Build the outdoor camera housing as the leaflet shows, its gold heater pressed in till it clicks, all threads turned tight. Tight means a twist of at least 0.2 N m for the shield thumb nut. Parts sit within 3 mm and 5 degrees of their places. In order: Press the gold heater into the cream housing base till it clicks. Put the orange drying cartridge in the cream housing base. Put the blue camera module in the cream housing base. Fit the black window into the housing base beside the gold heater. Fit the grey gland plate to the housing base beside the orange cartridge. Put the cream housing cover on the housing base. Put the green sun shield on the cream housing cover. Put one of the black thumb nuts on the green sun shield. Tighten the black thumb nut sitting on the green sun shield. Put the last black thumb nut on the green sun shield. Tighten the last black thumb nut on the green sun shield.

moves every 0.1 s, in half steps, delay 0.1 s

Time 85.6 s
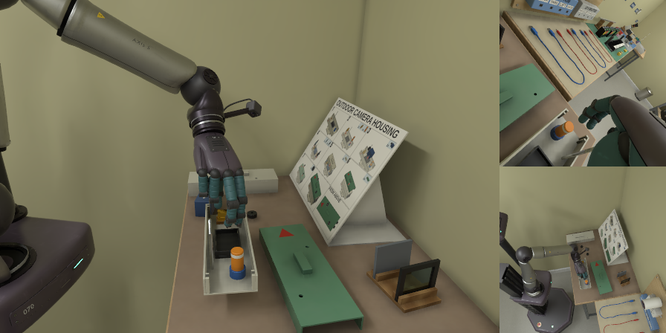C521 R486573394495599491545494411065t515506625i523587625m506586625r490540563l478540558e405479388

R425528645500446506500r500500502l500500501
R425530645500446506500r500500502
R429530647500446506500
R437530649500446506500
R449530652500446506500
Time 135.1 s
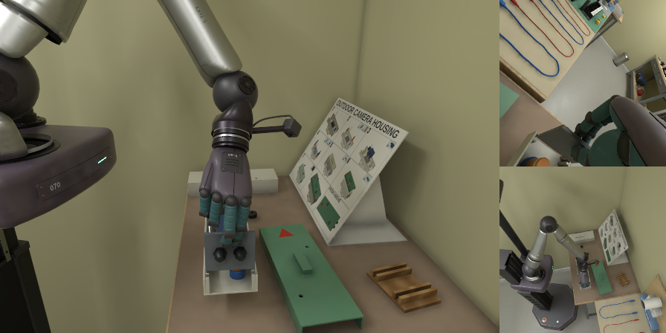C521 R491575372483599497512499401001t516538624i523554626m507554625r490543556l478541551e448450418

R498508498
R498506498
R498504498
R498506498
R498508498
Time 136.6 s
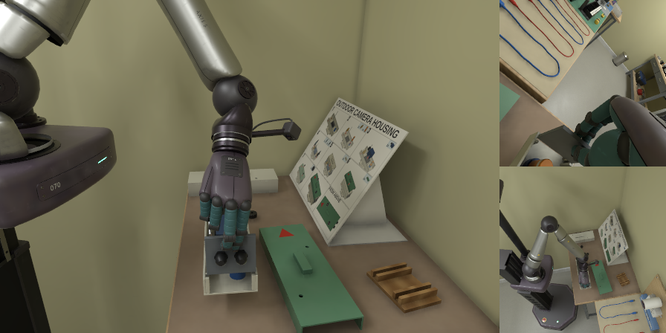C521 R491576372484599497511498401001t515538624i523554626m507554625r490543556l478541551e449451419

hold
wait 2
R498498498500498500500
R498498498498496500500
R498500498
R498502500
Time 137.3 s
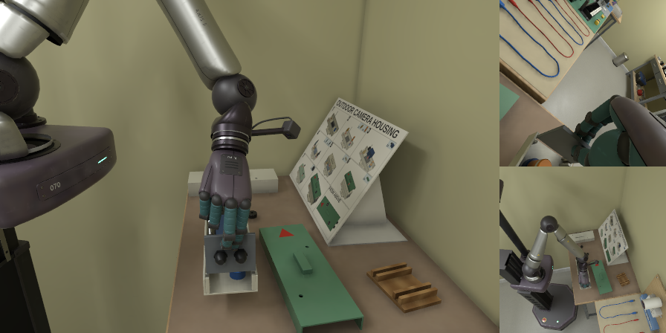C521 R491576371484599496512498401001t515538624i523554626m507554625r490543556l478541551e448451419

R498504500
R498504498
R496506498
R496508498
R496508498
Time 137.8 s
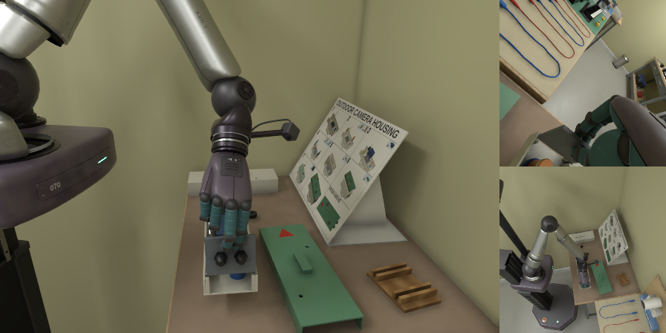C521 R491577371484599495513497401001t515538624i523554626m507554625r490543556l478541551e449451420

R498508498
hold
hold
hold
R502492500
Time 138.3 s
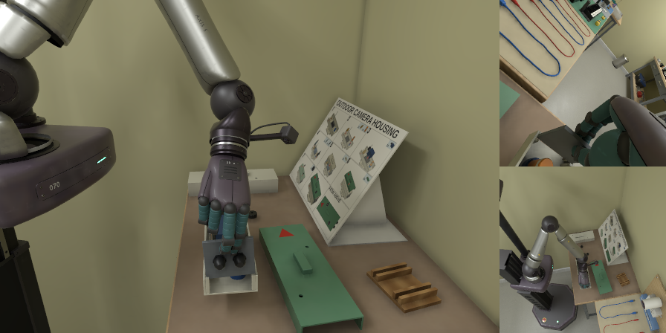C521 R490578371484599495512497401001t515538624i523554626m507554625r490543556l478541551e450452421

R500482500
R500482500
hold
hold
hold
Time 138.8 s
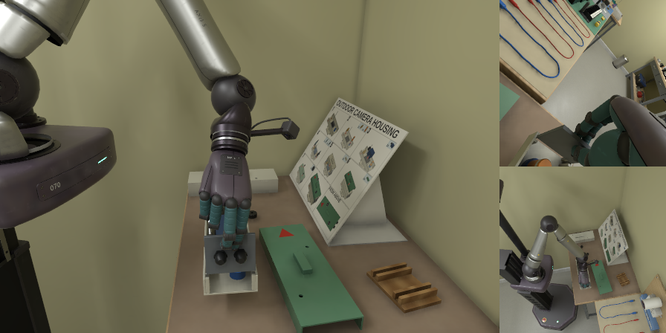C521 R491576371484599495512497401001t515538624i523554626m507554625r490543556l478541551e448451420

R498498498
hold
R498500498502500500500
R498504498
R498506498
R498506498
R498506498
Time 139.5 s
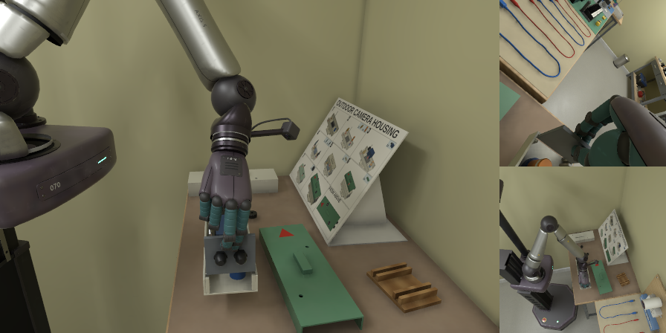C521 R491576371484599496513498401001t515538624i523554626m507554625r490543556l478541551e449451419

R498506498
R496508498
R496508498
hold
R500506500
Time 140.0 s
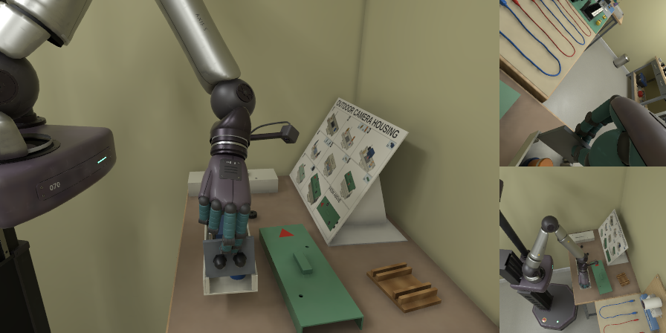C521 R490578371484599496512498401001t515538624i523554626m507554625r490543556l478541551e450452420

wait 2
R502502500
hold
R502500500
R502490500
R502482500
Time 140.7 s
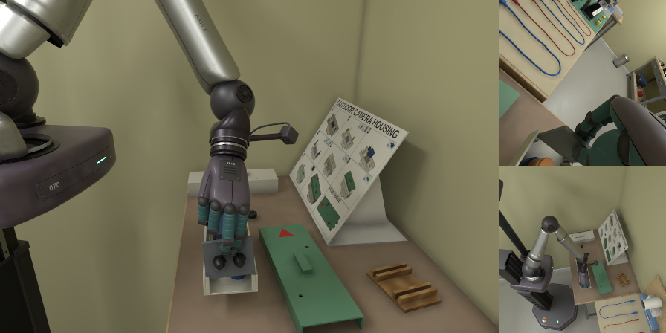C521 R490578371484599496512498401001t515538624i523554626m507554625r490543556l478541551e450452420

R500482498
hold
hold
hold
hold
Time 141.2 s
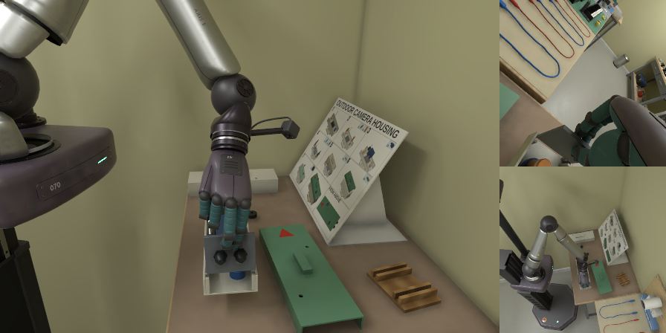C521 R491576371484599496513498401001t515538624i523554626m507554625r490543556l478541551e448451419

R498500500500500502500
R498504500
R498506500500502502500
R498506498
R498506498
R498508498
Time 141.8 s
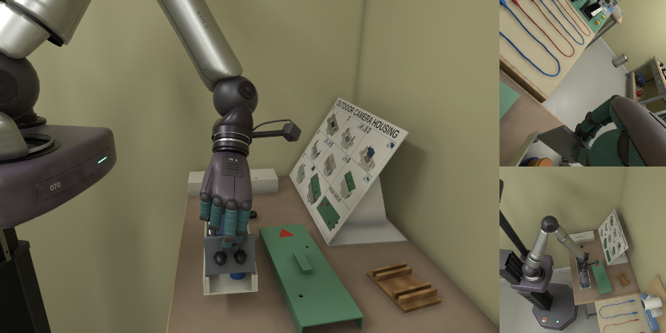C521 R491577372483598496512498401001t515538624i523554626m507554625r490543556l478541551e449451420

R498508498
R498508498
hold
hold
hold
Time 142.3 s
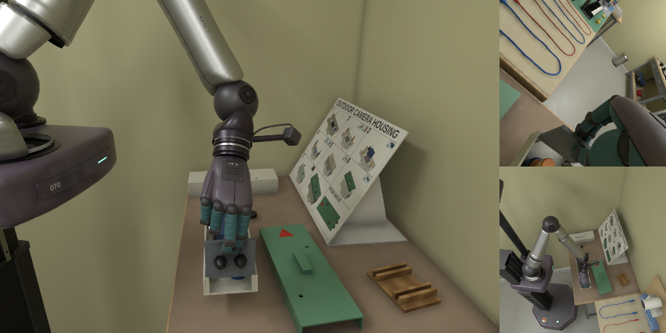C521 R491578371483598496512498401001t515538624i523554626m507554625r490543556l478541551e450453420

hold
R496512498
R496524498
R496534498500498500500
R498536500500498498500
R498526500
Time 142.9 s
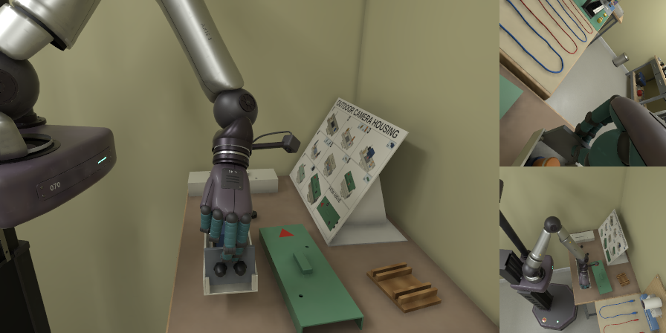C521 R491582371483598496512498401001t515538624i523554626m507554625r490543556l478541551e453455422

hold
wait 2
R498500498t503512496i499493498m499494498
R498498498t501504499i500498499m499498499
Rt500499500i500501500m500501500
R498494498t500497500i499503500m500503500
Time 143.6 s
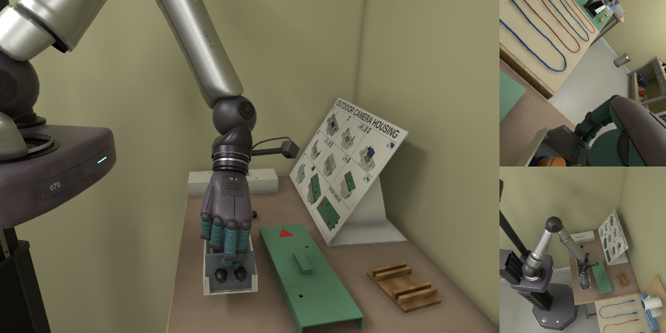C521 R491585372484599496513498401002t515537624i524554626m507554625r490543556l478541551e454457423

R498470500500496500500t500495500i500505500m501505500
R496438502500490498500t500483500i500518499m500518500r500500503l500500503e453448474
R495400512502476496500t500473500i500528499m500527500r500499504l500499503
R493380528502464494500t500466500i500535500m499534500r500498507l501498506
R491392564502452492500t500467499i500530500m499534500r500499504l501499503
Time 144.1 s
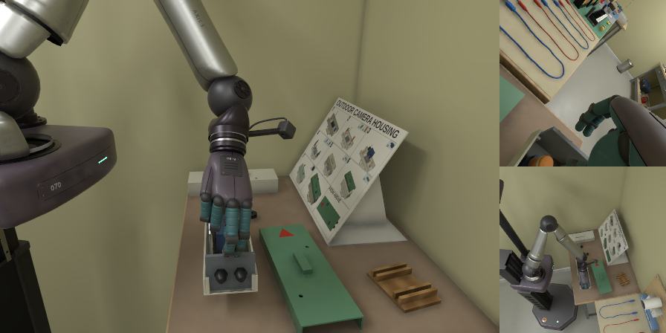C521 R491574373485599495520498402048t515515625i523578626m507578625r490542559l478541554e448451420

R489422604504448492500i500518499r499501503l500500503
R488462634504448494500i500510498r500500502l500500502
R489494650504452494500r500500502
R487514652504456494500
R487522654504456494500r500499501l501500501
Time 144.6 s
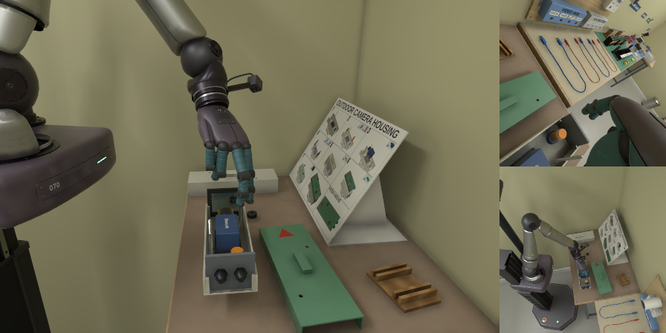C521 R489562396492599494553499415096t515488623i523605624m506606625r490541564l478540558e426439415

R487524654506458494500r500499501
R487524654506458496500
R487524654506458496500r500499501
R487524654506458496500r500500501
R487524654508458496500
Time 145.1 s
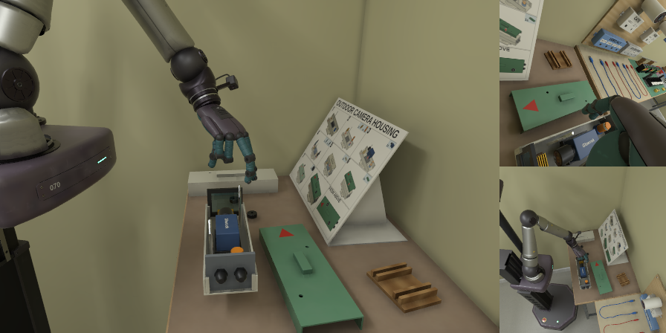C521 R488567428497600495576499435096t515488623i523605624m506606625r490540566l479540559e421442425

R489524654508458496500
R489522654508458496500
R489522654508458496500
R489522654508458498500e502536544
R489524652508458498500e506540544
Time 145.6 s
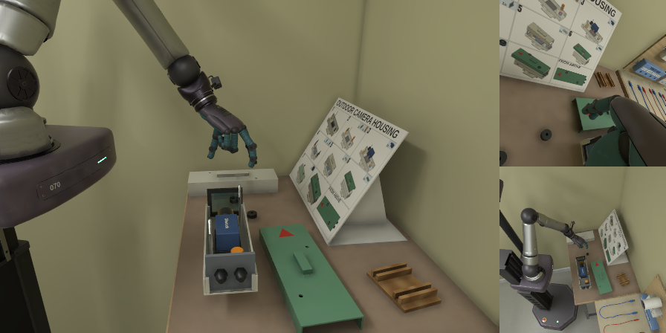C521 R486572461501600500592499460096t515488623i523605624m506606625r490540566l479540559e418448436

R489524652508458498500
R489528650508456498500
R490542644508454498500
R490562632508452500500
R494578598508456500500
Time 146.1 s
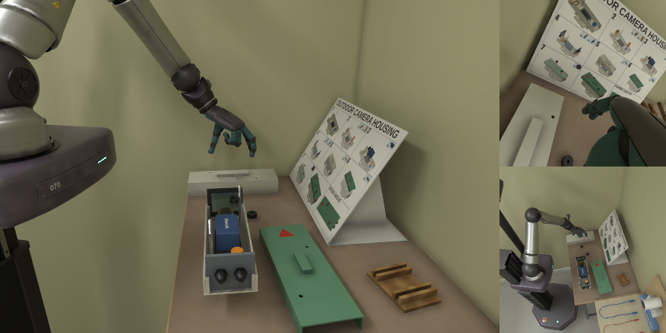C521 R484579492500600504600500491096t515488623i523605624m506606625r490540566l479540559e420458445

R495584560508462500500
R497562526506476500500
R498534508
hold
hold
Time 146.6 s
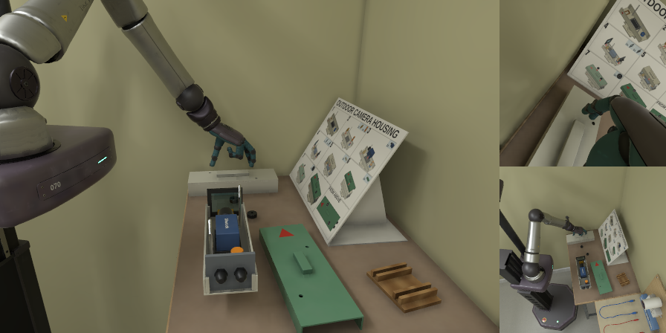C521 R483592503499600508599501511096t515488623i523605624m506606625r490540566l479540559e420469454

hold
R500510496
R502524496
R502532496
R500534498
R500526498
